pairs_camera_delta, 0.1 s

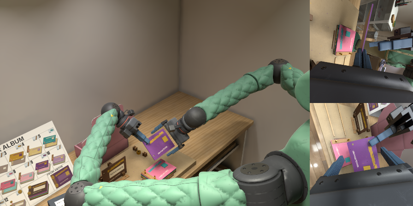R 30 176 1509, -66 56 50, -58 -81 13, 110. L -38 174 1531, 76 64 12, 48 -42 -77, 3. Camera 1942, -2 -86 -51

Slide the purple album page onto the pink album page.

R: position x=+0 y=+0 z=+0 grip=+1 | L: position x=+1 y=+1 z=-4 rotation rx=-1.2 ry=+0.8 rz=-1.3 grip=-2
